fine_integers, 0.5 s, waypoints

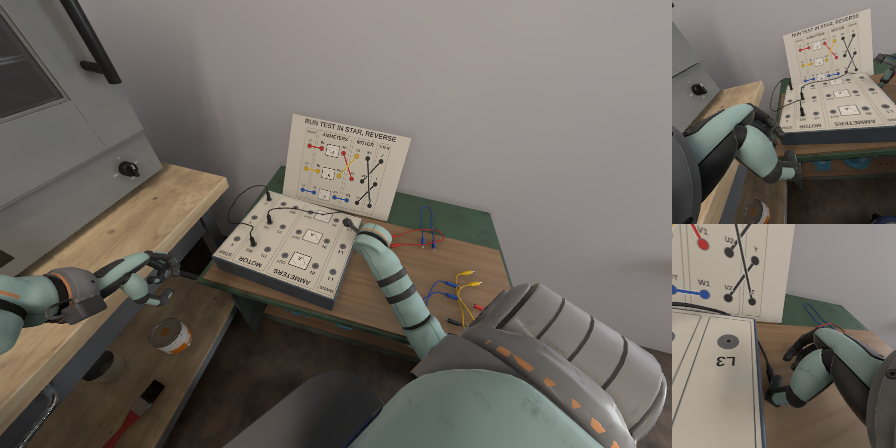R 411 -424 47, 40 1 -92, 2 -100 0, 14, tips 14 20 91, 14 59 92, 5 36 62. L 430 47 225, -20 -43 -88, -91 42 0, 11, tips 14 -22 90, 14 -57 92, 6 -36 62. Base. Head -36 41. Camera 142 -49 613, 50 -44 -75, -57 -81 9
41136,-42433,4677,-30701,-309,-6431,1445,1425,2035,9060,1442,5857,9173,475,3623,6242,43035,4744,22453,14496,-22796,3618,1144,1408,-2247,9032,1427,-5654,9154,554,-3650,6248,0,0,0,-6203,7184

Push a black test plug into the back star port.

41746,-42545,1335,-30541,-156,-6969,1589,1428,1926,9064,1443,5950,9170,472,3618,6245,43030,4731,22458,14500,-22800,3611,1132,1446,-2207,9004,1389,-5640,9150,555,-3652,6260,0,-1,1,-6190,7180
